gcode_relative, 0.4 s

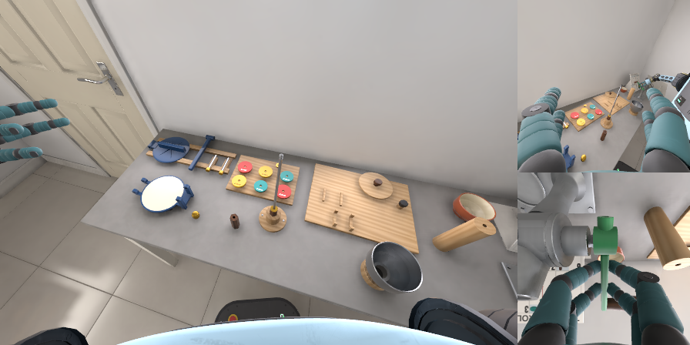R 212 -750 979, 57 -21 -79, 34 94 0, 3, tips 18 -8 131, 19 11 131, -19 10 131, -19 -9 131. L 412 346 1231, 34 -94 -7, -90 -34 26, 112, tips 19 66 131, 19 -66 131, -19 -66 131, -19 66 131. Base. Camera 126 -6 1443, 61 -4 -79, -7 -100 0

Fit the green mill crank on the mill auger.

T1 G91 G1 X-0.6 Y-0.6 Z0.0 A0.1 B0.6 C0.0 S0.0
T1 M100 (middle) 0.0 -0.1 -1.0
